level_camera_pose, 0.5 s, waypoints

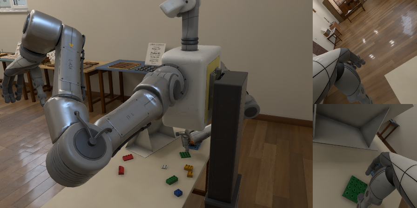R 169 867 1508, 0 100 0, -10 0 100, 34, tips 14 16 125, 17 86 127, 6 47 80, -11 43 71. L -379 250 738, 0 100 0, 92 0 -40, 104, tips 9 10 133, 25 -112 135, 6 -113 135, -11 -113 131. Base. Camera 917, -1 34 94, 100 2 0
R542717627500600500490500600034t500500500i500500500m500500500r500500500 L405562434500600500592500460104t500500500i500500500m500500500r500500500 B500500500

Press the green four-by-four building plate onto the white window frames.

R542726626500600500490500600034r500500501
